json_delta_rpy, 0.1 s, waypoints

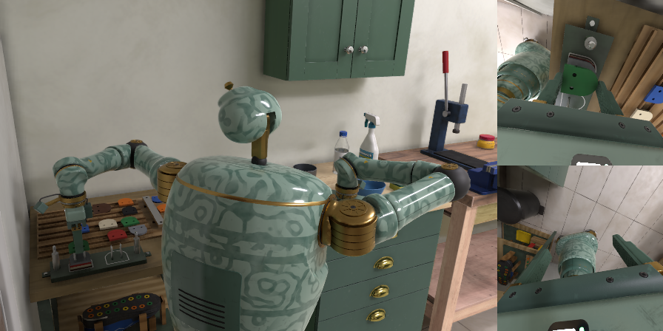R 432 -129 936, 0 0 -100, 0 -100 0, 110. L -53 484 942, -1 -1 -100, 58 81 -1, 60. Base. Camera -772 -454 1564, 83 46 -33, 49 -87 2

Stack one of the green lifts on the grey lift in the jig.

{"right": {"position": {"x": 0.6, "y": 0.3, "z": -0.4}, "rotation": {"roll": 0.0, "pitch": 0.0, "yaw": 0.1}}, "left": {"position": {"x": 0.0, "y": -0.1, "z": -10.0}, "rotation": {"roll": 0.1, "pitch": 0.0, "yaw": -0.6}, "grip": 0.50}, "base": {"forward": -0.1, "left": -0.1, "turn_left": -0.1}}
